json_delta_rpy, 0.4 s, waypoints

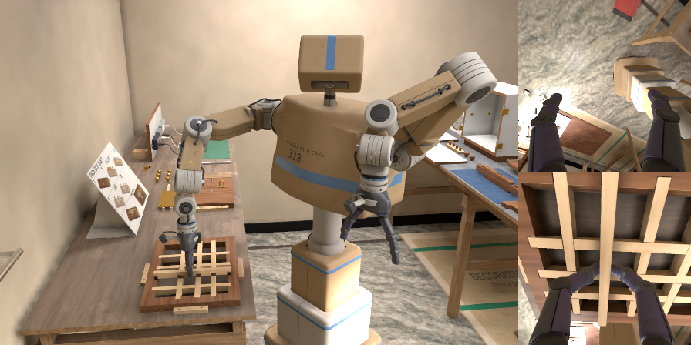R 448 -174 43, 0 1 -100, -57 -82 -1, 9, tips 0 -12 145, 0 13 146. L 285 376 309, 0 0 -100, 0 -100 0, 126, tips 0 75 146, 0 -74 147. Base. Camera 1084 942 849, -60 -72 -35, -77 64 -1

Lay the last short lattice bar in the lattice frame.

{"right": {"position": {"x": 0.7, "y": 2.1, "z": -9.8}, "rotation": {"roll": -0.4, "pitch": -0.3, "yaw": -0.5}, "grip": 0.00, "thumb": {"thumb_x": 0.0, "thumb_y": 31.4, "thumb_z": -19.6}, "index": {"index_x": 0.0, "index_y": -43.1, "index_z": -30.9}}, "left": {"position": {"x": 0.1, "y": -0.3, "z": 0.1}, "rotation": {"roll": 0.1, "pitch": -0.1, "yaw": 0.0}}, "base": {"forward": -0.1, "left": 0.1, "turn_left": 0.0}}
